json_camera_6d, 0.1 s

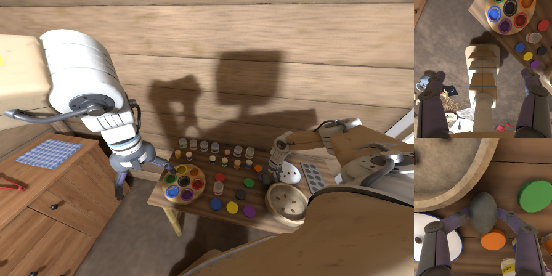R 341 242 796, 0 74 67, -98 -14 15, 38, tips 0 -27 145, 0 28 146. L -165 125 389, 0 74 67, 85 -35 39, 126, tips 0 75 146, 0 -74 147. Base. Head -32 42. Camera 745, 0 -74 -67
{"right": {"position": [0.341, 0.242, 0.796], "rotation": [-0.207, 0.657, -0.725, -0.978, -0.138, 0.154], "gripper": 0.038, "thumb": [0.000, -0.027, 0.145], "index": [0.000, 0.028, 0.146]}, "left": {"position": [-0.165, 0.125, 0.389], "rotation": [-0.528, -0.569, 0.630, 0.849, -0.355, 0.392], "gripper": 0.126, "thumb": [0.000, 0.075, 0.146], "index": [0.000, -0.074, 0.147]}, "base": [0.000, 0.000, 0.000], "head": [-0.557, 0.732]}

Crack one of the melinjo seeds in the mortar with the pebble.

{"right": {"position": [0.341, 0.240, 0.795], "rotation": [-0.207, 0.657, -0.725, -0.978, -0.138, 0.154], "gripper": 0.024, "thumb": [0.000, 0.008, 0.129], "index": [0.000, -0.020, 0.119]}, "left": {"position": [-0.165, 0.125, 0.389], "rotation": [-0.528, -0.569, 0.630, 0.849, -0.355, 0.392], "gripper": 0.126, "thumb": [0.000, 0.075, 0.146], "index": [0.000, -0.074, 0.147]}, "base": [0.000, 0.000, 0.000], "head": [-0.557, 0.732]}
